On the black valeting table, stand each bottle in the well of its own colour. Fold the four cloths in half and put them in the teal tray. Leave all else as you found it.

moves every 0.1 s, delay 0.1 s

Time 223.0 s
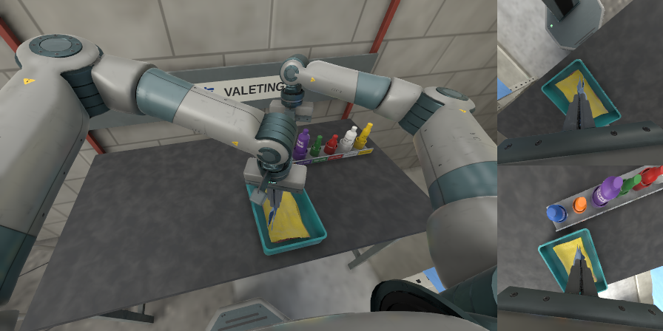C548 R537621374506598484597490476003e605560341 L523620319512599511403509524003e431533324 E488548

R509500505500479495500e492490504 L551501498500479494500
R507501503500481495500e493485504 L546501499500481495500
R506500501500483496500 L541501500501483495500
R506500499501484496500 L537501500501485496500
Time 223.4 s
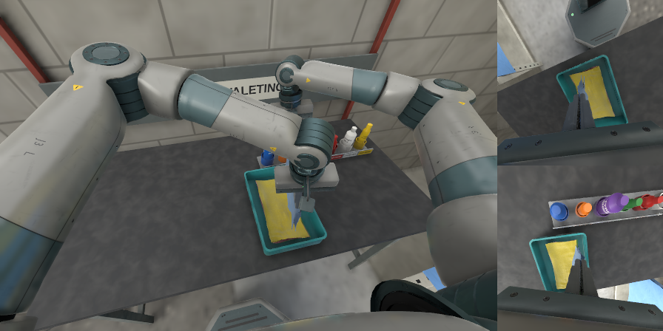C548 R540621376515598486599485499003e603556342 L540621319515598514401515501003e447535325 E488548

R505499499501486497500 L532499501501486496500
R504500499501488497500 L528500501501488496500
R504500499500491497500 L522500501500490497500
R503500498500492498500 L518500501500492498500
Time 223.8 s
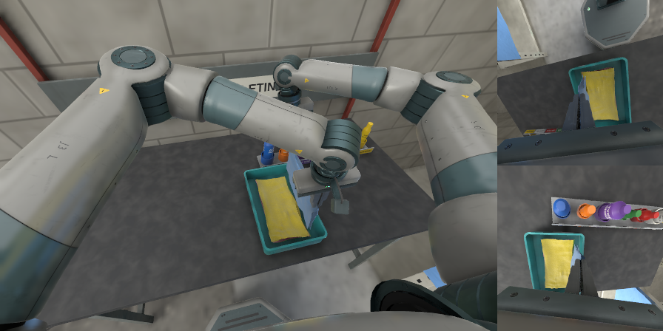C548 R542621376520597489597481514003e603553342 L550620319516597517403519486003e457537324 E488548

R502499498500494499500 L513499500500494498500
R501499498500496499500 L509499500
L505499499501498499500
hold
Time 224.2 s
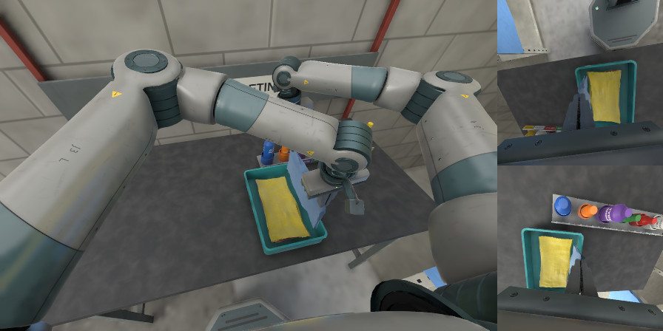C548 R543621376523597491596480521003e603553342 L555620320517597518404520480003e462538323 E488548

hold
hold
hold
hold
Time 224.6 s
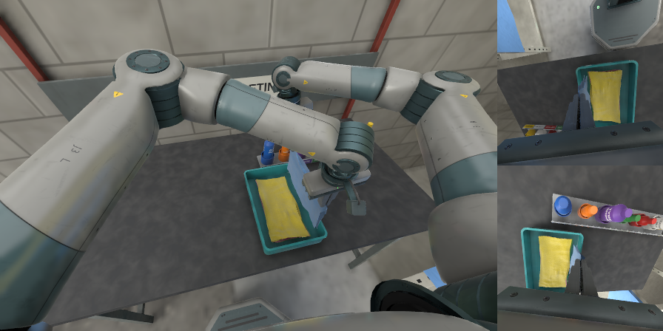C548 R543621376523597491596479521003e602553342 L555621320517597519404521479003e463538323 E488548

hold
R498499498 L498499498
R497499498
hold
